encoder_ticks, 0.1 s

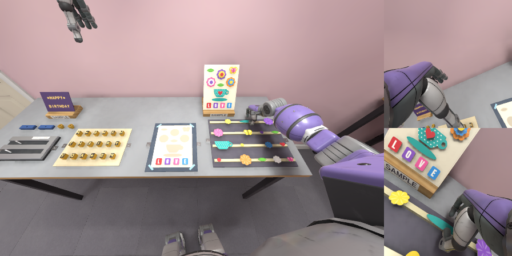R joints 39 49 -34 63 47 -41 16, 523 -446 28, 0 0 -100, 98 -19 0, 17, tips 17 24 106, 17 69 107, 6 43 74, -10 40 66. L joints 100 34 -49 85 58 -103 36, 552 182 492, 0 0 -100, -100 0 0, 96, tips 15 12 123, 21 -106 124, 4 -106 125, -13 -107 122. Torso joints 532. Base. Head -11 52. Camera 87 -15 595, 61 -12 -78, -20 -98 0
2491,2601,1656,2769,2584,1578,2230,17,17,24,106,17,69,107,6,43,74,-10,40,66,3180,2430,1487,3011,2705,878,2463,96,15,12,123,21,-106,124,4,-106,125,-13,-107,122,532,0,0,2048,1919,2634

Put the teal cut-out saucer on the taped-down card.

2493,2585,1652,2737,2585,1599,2214,17,17,25,106,17,69,107,6,43,75,-10,40,66,3180,2429,1487,3011,2705,878,2463,96,15,12,123,21,-106,124,4,-106,125,-13,-107,122,532,0,0,2048,1919,2634
